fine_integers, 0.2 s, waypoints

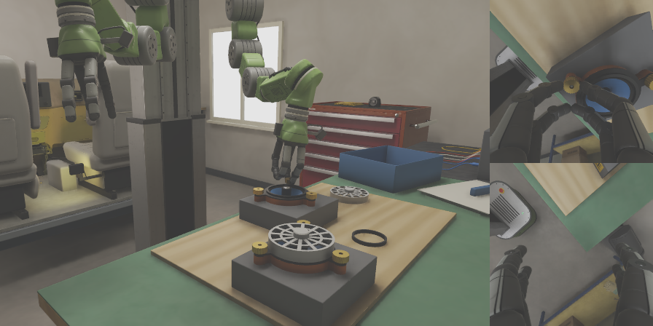R 357 -503 284, 15 2 -99, 78 -61 11, 126, tips 18 -74 147, 18 74 147, -18 74 147, -18 -74 147. L 464 -61 98, -10 -14 -99, 82 -58 0, 21, tips 18 19 147, 18 -19 147, -18 -7 143, -18 7 143. Base. Camera 1002 -804 351, -65 72 -23, 74 67 1
35699,-50302,28376,27700,13616,2257,12610,1842,-7386,14666,1842,7367,14673,-1842,7367,14673,-1842,-7367,14672,46422,-6135,9761,27105,14051,-2311,2141,1818,1856,14703,1842,-1885,14740,-1842,-722,14266,-1842,742,14268,0,0,0

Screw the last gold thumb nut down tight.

35698,-50292,28387,27698,13617,2256,12610,1842,-7381,14669,1842,7362,14675,-1842,7362,14675,-1842,-7362,14674,46863,-6395,9940,24147,18333,-2168,2479,1818,2054,14604,1842,-2130,14637,-1842,-1020,14262,-1842,1041,14263,13,-11,0
